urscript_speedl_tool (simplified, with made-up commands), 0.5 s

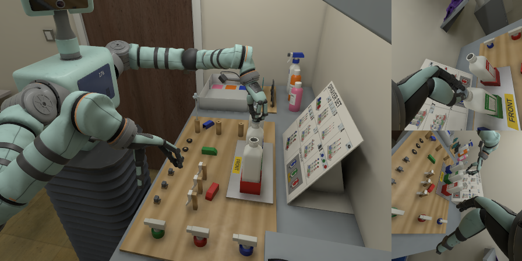R -100 377 440, 22 94 -26, 76 0 65, 81, tips 13 -10 103, 20 89 104, 6 90 105. L 177 418 749, 1 100 0, -51 1 86, 4, tips 12 -29 104, 21 -43 105, 5 -48 105. Base. Camera 647, -3 52 85, 100 5 0

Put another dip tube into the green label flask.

right: speedl(in_tool([0.000, 0.000, 0.000, 0.00, 0.00, 0.00]), a=5)
right: rq_move(0)
right: set_thumb([0.000, 0.000, 0.000])
right: set_index([0.000, 0.000, 0.000])
right: set_middle([0.000, 0.000, 0.000])
left: speedl(in_tool([0.001, 0.000, 0.005, 0.00, 0.00, 0.00]), a=5)
left: rq_move(254)
left: set_thumb([0.000, 0.000, 0.000])
left: set_index([0.000, 0.000, 0.000])
left: set_middle([0.000, 0.000, 0.000])
set_base([0.000, 0.000, 0.000])
